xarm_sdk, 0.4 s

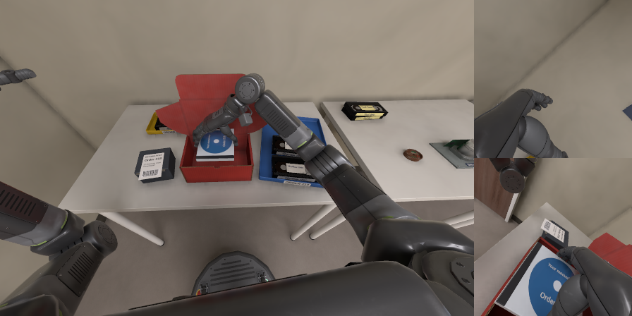R 476 -1 148, 0 2 -100, 11 99 2, 96, tips 16 -20 118, 20 116 118, 3 115 120, -13 115 117, -28 107 100. L 466 378 423, 89 -45 -1, -45 -89 -5, 96, tips 15 12 123, 21 -106 124, 4 -106 125, -13 -107 122, -28 -104 102. Base. Head -9 49. Camera 81 -11 551, 62 -10 -78, -15 -99 0
right.set_servo_cartesian([476.4, -1.0, 148.5, 179.0, -0.2, 173.6])
right.set_gripper_position(850)
right.move_thumb(16.4, -19.9, 118.3)
right.move_index(20.4, 116.1, 118.1)
right.move_middle(3.5, 115.3, 120.4)
right.move_ring(-12.9, 115.0, 116.6)
right.move_little(-28.3, 107.1, 100.3)
left.set_servo_cartesian([465.8, 378.4, 423.3, -106.7, -87.2, -99.9])
left.set_gripper_position(850)
left.move_thumb(15.0, 12.0, 123.1)
left.move_index(21.1, -105.6, 124.2)
left.move_middle(3.9, -106.2, 125.3)
left.move_ring(-12.6, -106.9, 121.5)
left.move_little(-28.2, -104.4, 102.2)
base.move(0.0, 0.0, 0.0)
head.move(-8.8, 49.4)

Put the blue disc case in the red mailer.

right.set_servo_cartesian([486.1, -1.9, 121.7, 179.0, -0.1, 173.6])
right.move_thumb(13.5, -9.8, 121.3)
right.move_index(20.3, 108.1, 121.0)
right.move_middle(3.8, 108.5, 122.1)
right.move_ring(-12.5, 111.2, 117.9)
left.set_servo_cartesian([466.0, 378.9, 423.1, -106.5, -87.1, -100.1])
base.move(0.1, 0.0, 0.0)
